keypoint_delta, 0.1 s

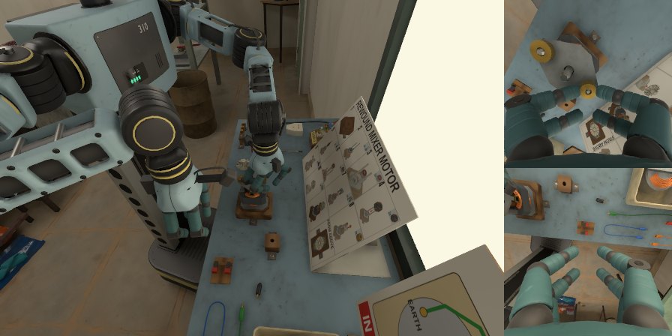R -134 368 241, 0 100 -1, 2 -1 -100, 24, tips 19 -20 131, 19 20 131, -19 21 131, -19 -20 131. L 6 492 428, 0 100 0, 81 0 59, 15, tips 19 16 110, 19 -16 110, -19 -14 109, -19 14 109. Base. Camera 619, -5 70 71, 100 7 0

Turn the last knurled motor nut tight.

R500500500500500495499500504t500500499i500500499m500501500r500500500 L498491498498500494502500507t500497499i500502499m500500500r500500500 B500500500
